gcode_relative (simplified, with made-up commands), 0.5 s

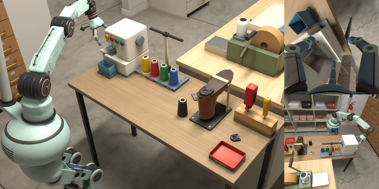R 587 235 935, 0 -39 -92, 87 46 -20, 97, tips 0 -56 148, 48 28 147, -46 34 148. Base. Camera -582 -1288 2025, 54 56 -63, 68 -73 -7

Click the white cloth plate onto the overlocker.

G91 G1 X-44.1 Y43.5 Z38.7 A0.0 B0.0 C0.0 S97.7
M100 (middle) -1.5 -1.6 -0.2
